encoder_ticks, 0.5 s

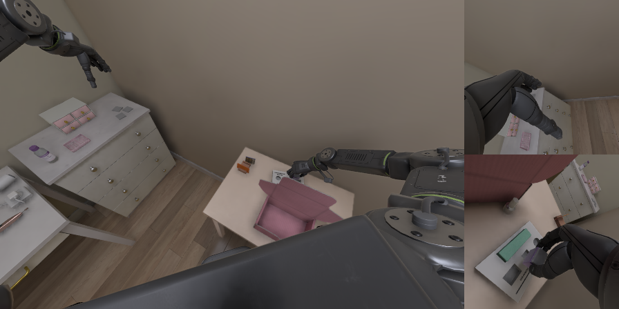R joints 47 72 -96 78 136 -29 -105, 398 -424 868, 10 -16 -98, 36 93 -11, 29, tips 13 17 105, 20 59 105, 6 59 105, -9 36 47, -18 35 43. L joints 109 30 -108 45 107 -59 1, 722 264 1299, 0 0 -100, -98 22 0, 81, tips 13 10 103, 18 -89 104, 3 -90 105, -11 -90 102, -24 -88 86. Torso joints 899. Base. Head -15 54. Camera 125 -20 1559, 57 -15 -81, -26 -97 0
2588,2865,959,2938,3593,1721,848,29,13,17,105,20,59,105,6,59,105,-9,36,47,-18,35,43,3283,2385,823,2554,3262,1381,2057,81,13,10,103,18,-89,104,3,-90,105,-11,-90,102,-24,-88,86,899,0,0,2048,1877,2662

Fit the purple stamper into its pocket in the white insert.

2464,2846,1047,2839,3749,1727,730,14,15,33,101,19,50,103,5,52,103,-9,36,46,-18,34,43,3283,2385,823,2554,3262,1381,2056,81,13,10,103,18,-89,104,3,-90,105,-11,-90,102,-24,-88,86,899,0,0,2048,1877,2662
